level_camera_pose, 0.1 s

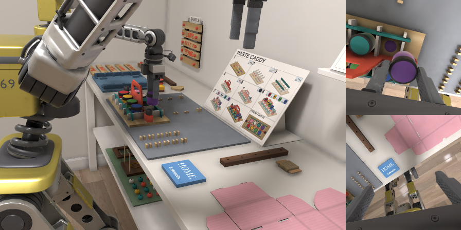R 145 79 648, 0 100 0, 4 0 -100, 110. L -57 364 1127, 0 100 0, 41 0 -91, 47. Base. Camera 487, 2 37 93, 100 -6 0
R536520412500600500504500400110 L486591532500600500541500409047 B500500500

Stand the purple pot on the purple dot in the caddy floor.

L484594540500600500541500409045
